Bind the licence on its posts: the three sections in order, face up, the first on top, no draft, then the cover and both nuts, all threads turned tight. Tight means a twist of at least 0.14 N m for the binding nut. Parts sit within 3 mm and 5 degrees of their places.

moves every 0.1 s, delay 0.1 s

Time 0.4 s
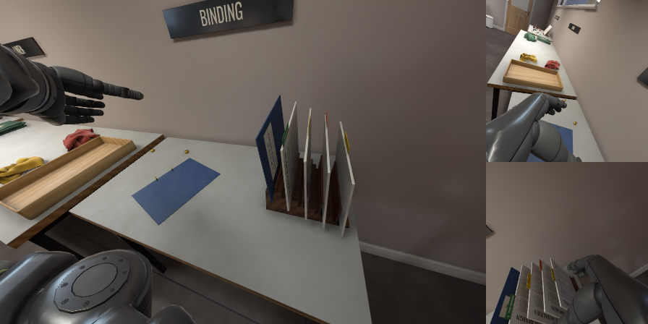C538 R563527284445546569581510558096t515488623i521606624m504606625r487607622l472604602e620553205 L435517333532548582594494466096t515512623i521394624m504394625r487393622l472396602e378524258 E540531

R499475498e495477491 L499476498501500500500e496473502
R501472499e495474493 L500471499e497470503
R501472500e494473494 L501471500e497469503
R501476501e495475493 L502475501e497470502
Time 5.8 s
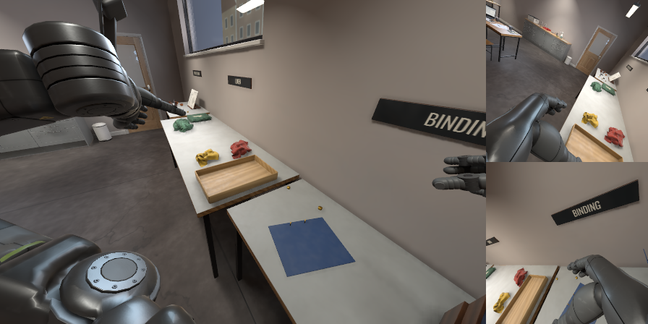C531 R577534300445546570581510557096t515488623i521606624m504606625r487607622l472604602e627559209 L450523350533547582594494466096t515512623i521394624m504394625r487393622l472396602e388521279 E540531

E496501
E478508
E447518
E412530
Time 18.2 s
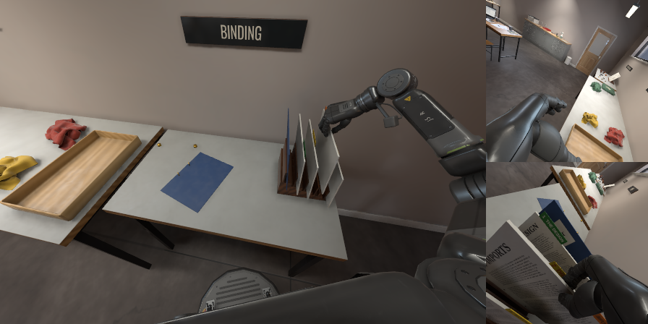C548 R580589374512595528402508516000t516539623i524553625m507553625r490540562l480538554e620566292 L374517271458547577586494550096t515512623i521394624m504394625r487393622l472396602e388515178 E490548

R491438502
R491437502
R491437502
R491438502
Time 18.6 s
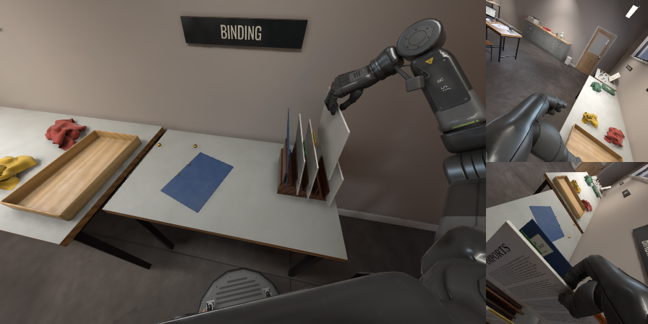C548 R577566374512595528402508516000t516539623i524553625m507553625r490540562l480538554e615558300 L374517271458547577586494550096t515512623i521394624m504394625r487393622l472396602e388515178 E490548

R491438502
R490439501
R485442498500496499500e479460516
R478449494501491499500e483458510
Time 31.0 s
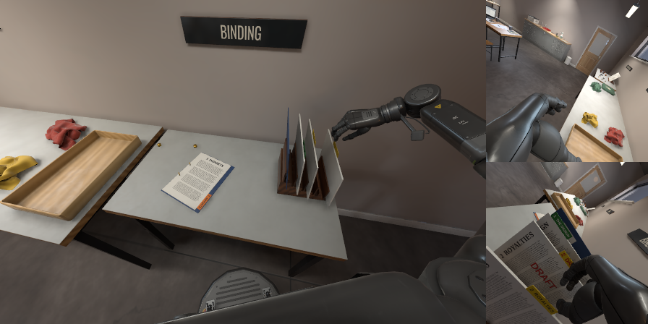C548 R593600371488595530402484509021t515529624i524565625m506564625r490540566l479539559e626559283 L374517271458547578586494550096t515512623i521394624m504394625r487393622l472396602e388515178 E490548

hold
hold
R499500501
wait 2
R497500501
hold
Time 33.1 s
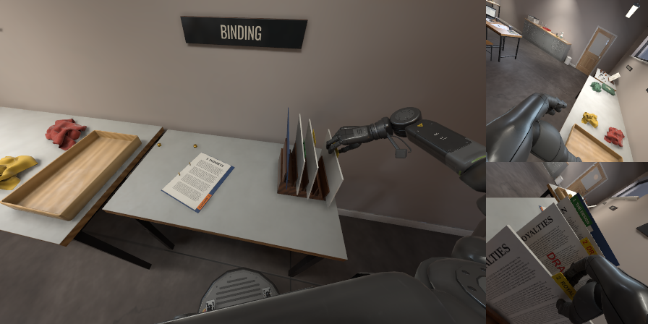C548 R595618371488595530401485508021t515529624i524565625m506564625r490540566l479539559e626564283 L374517271458547578586494550096t515512623i521394624m504394625r487393622l472396602e388515178 E490548

hold
hold
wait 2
R499498500
hold
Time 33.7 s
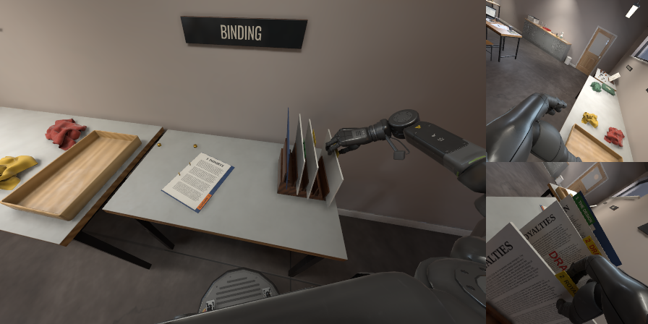C548 R595618371488595530401485508021t515529624i524565625m506564625r490540566l479539559e626564283 L374517271458547578586494550096t515512623i521394624m504394625r487393622l472396602e388515178 E490548

hold
hold
R499499501499501498500t500501500i500499500m500497500
R499499501499502495500t500503500i500496500m500495500
R499499502499503492500m500495500
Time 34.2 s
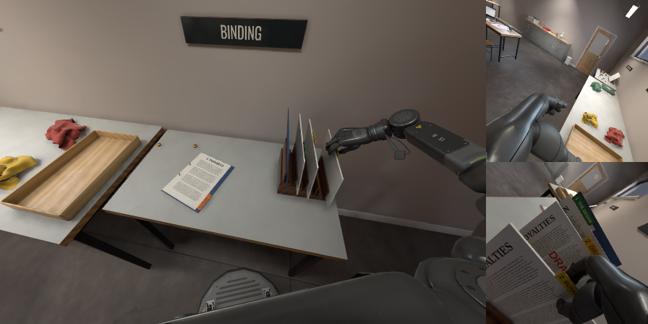C548 R595617371490595530401487509019t515529624i524564625m506563625r490540566l479539559e626563283 L374517271458547578586494550096t515512623i521394624m504394625r487393622l472396602e388515178 E490548

R499500501499504490500t500503500i500496500m500495500
R498500501499504489500t500503500i500496500m500495500
R498500501499504489500t500503500i500496500m500495500
R498500501499503491500t500503501i500496501m500495500
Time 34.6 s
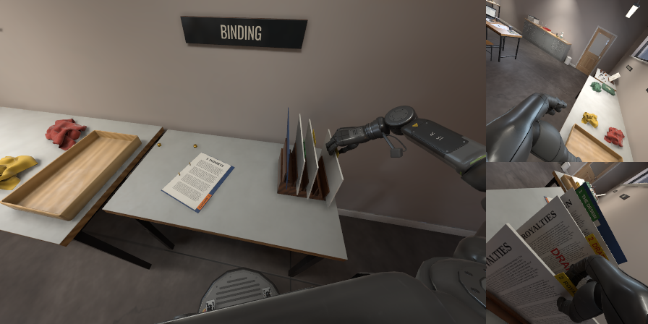C548 R595618371504596529401500514010t515533624i524559625m506557625r490540566l479539559e626562282 L374517271458547578586494550096t515512623i521394624m504394625r487393622l472396602e388515178 E490548

R498500501499502494500t500503500i500496500m500495499
R499499501499501497500t500504500i500495500m500496500
Ri500494500m500499500
Rt502515495i498493497m499493496r500500499l500500499
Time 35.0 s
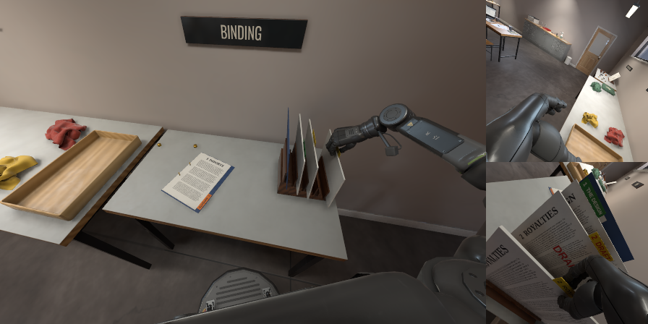C548 R595618371512595527402507517003t515535625i524553626m506553626r490540566l479539559e626561283 L374517271458547577586494550096t515512623i521394624m504394625r487393622l472396602e388515178 E490548

Rt504529486i496487493m499486491r500500497l500500498
R499500501t506540477i495482489m498481487l501500497
Rt506538479r500500497
Rr500500498l501499497
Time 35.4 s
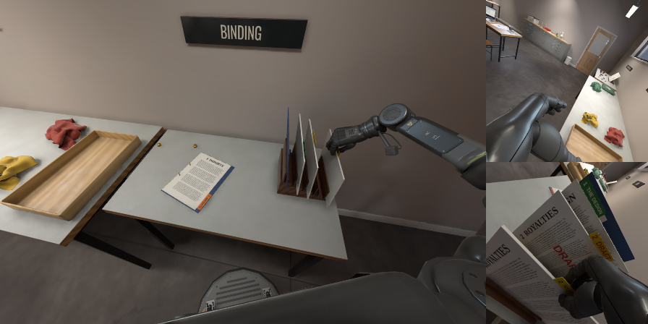C548 R595618371512595527402507516000t514539623i522552625m504552625r490540563l479539557e626561283 L374517271458547577586494550096t515512623i521394624m504394625r487393622l472396602e388515178 E490548

Rm499481488
hold
Rl501500499
hold
Ri497483491
hold
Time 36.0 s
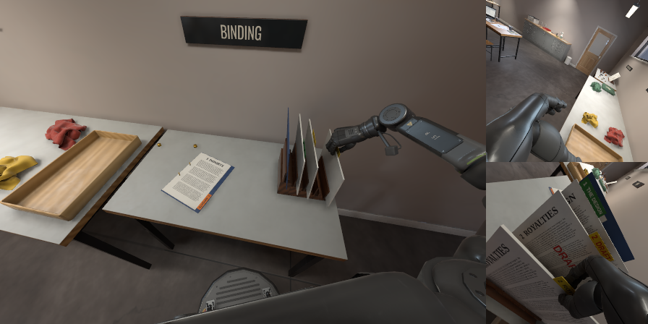C548 R595618371512595528402507516000t515538624i522552625m506552625r491540561l480538555e626561283 L374517271458547577586494550096t515512623i521394624m504394625r487393622l472396602e388515178 E490548

hold
hold
hold
R498489500500500499500
R497478500
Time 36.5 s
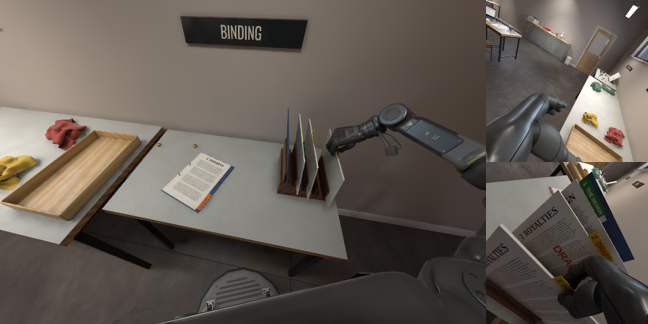C548 R595618371512595528402507516000t516538624i525552624m507552625r491540561l480538554e626561283 L374517271458547578586494550096t515512623i521394624m504394625r487393622l472396602e388515178 E490548

R495466501500499499500
R494461501
R492455502
R492451502
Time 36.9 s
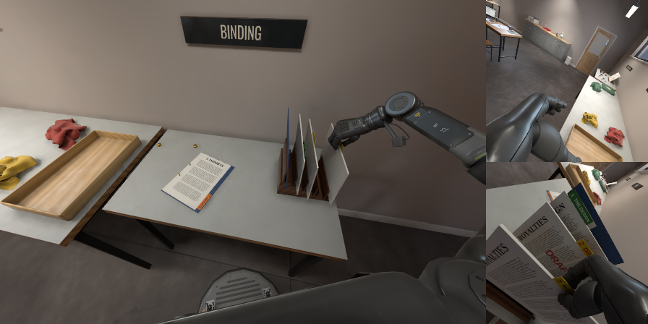C548 R594605371512595528402508516000t516538624i525552624m507552625r491540561l480538554e626558283 L374517271458547577586494550096t515512623i521394624m504394625r487393622l472396602e388515178 E490548

R492445502
R492441502
R491439502e493485514
R491439502
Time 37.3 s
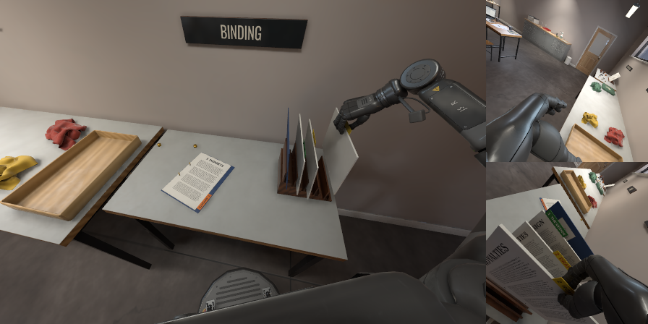C548 R591584372512595528402508516000t516538624i525552624m507552625r491540561l480538554e624554287 L374517271458547577586494550096t515512623i521394624m504394625r487393622l472396602e388515178 E490548

R491438502
R491439503
R491439503
R491438502
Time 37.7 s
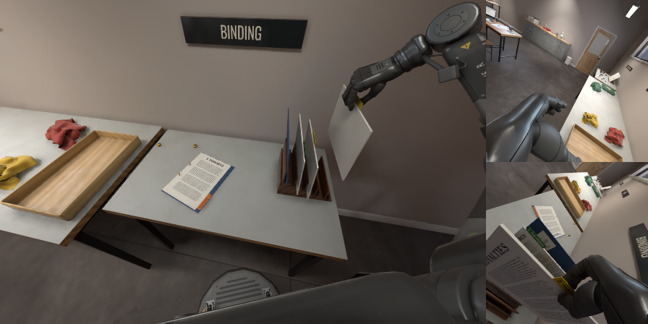C548 R588560372512595528402508516000t516538624i525552624m507552625r491540561l480538554e619547295 L374517271458547577586494550096t515512623i521394624m504394625r487393622l472396602e388515178 E490548

R491439502
R488441501500499499500
R476450498500492496500
R461461494500484493500
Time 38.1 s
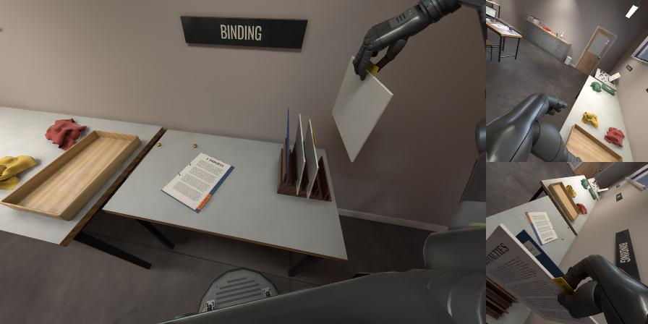C548 R584537373512595528401509514000t516538624i525552624m507552625r491540561l480538554e610536303 L374517271458547577586494550096t515512623i521394624m504394625r487393622l472396602e388515178 E490548

R448475492500479492500e474473514
R442485491500480492500e478476509
R440493489501481492500e481481507
R439497488501481493500
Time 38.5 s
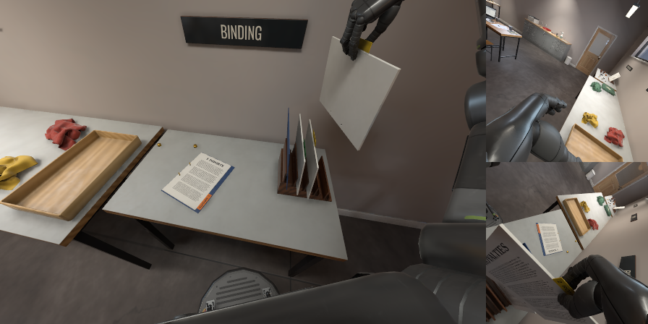C548 R565528369515594531402519489000t516538624i525552624m507552625r491540561l480538554e600526308 L374517271458547577586494550096t515512623i521394624m504394625r487393622l472396602e389515178 E490548

R440500489502481493500
R441502490502481494500e474490512
R440504489503480493500e473488510
R441506489503480493500e471489510
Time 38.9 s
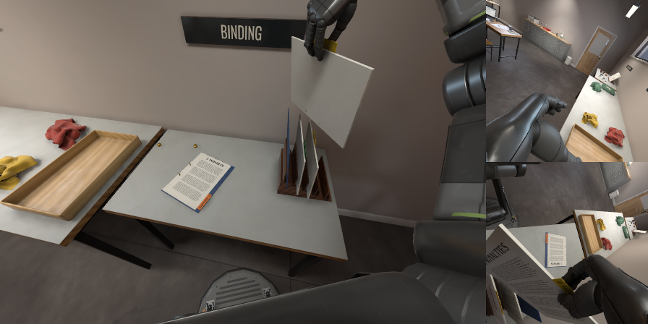C548 R541529365515591538411529465000t516538624i525552624m507552625r491540561l480538554e590522313 L374517271458547577586494550096t515512623i521394624m504394625r487393622l472396602e389515178 E490548

R442509489504479493500
R442512490505478493500
R443516490505477494500
R444518491506476494500
